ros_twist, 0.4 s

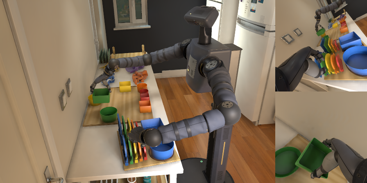R 696 -189 177, 1 0 -100, 100 -4 1, 96, tips 16 -15 122, 21 110 122, 4 109 124, -12 109 121, -27 101 104. L 493 394 171, 5 -34 -94, -41 85 -33, 22, tips 15 -28 124, 24 -65 125, 6 -65 125, -10 -41 66, -21 -39 60. Base. Camera 563 1279 894, -7 -89 -45, -99 11 -5

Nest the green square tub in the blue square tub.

right_twist: {linear: {x: -0.174, y: 0.114, z: 0.089}, angular: {x: 0.01, y: 0.01, z: 0.04}}
right_gripper: {position: 0.095}
right_thumb: {thumb_x: 0.000, thumb_y: 0.000, thumb_z: 0.000}
right_index: {index_x: 0.000, index_y: 0.000, index_z: 0.000}
right_middle: {middle_x: 0.000, middle_y: 0.000, middle_z: 0.000}
right_ring: {ring_x: 0.000, ring_y: 0.000, ring_z: 0.000}
right_little: {little_x: 0.000, little_y: 0.000, little_z: 0.000}
left_twist: {linear: {x: 0.000, y: 0.000, z: 0.000}, angular: {x: 0.00, y: 0.00, z: 0.00}}
left_gripper: {position: 0.022}
left_thumb: {thumb_x: 0.000, thumb_y: 0.000, thumb_z: 0.000}
left_index: {index_x: 0.000, index_y: 0.000, index_z: 0.000}
left_middle: {middle_x: 0.000, middle_y: 0.000, middle_z: 0.000}
left_ring: {ring_x: 0.000, ring_y: 0.000, ring_z: 0.000}
left_little: {little_x: 0.000, little_y: 0.000, little_z: 0.000}
cmd_vel: {linear: {x: 0.000, y: 0.000}, angular: {z: 0.000}}
